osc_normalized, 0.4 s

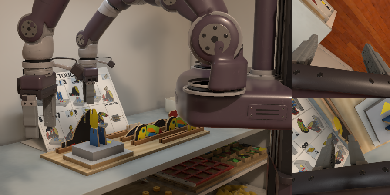R 511 -416 963, 0 0 -100, -53 85 0, 30. L 451 174 1018, 0 0 -100, 0 100 0, 94. Base. Camera 73 1065 1267, 15 -97 -19, -99 -15 0

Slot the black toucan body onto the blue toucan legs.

[-0.001, -0.004, -0.077, 0.003, 0.004, 0.386, 0.36, 0.000, 0.000, 0.000, 0.000, 0.000, 0.000, -1.00, 0.000, 0.000, 0.000]
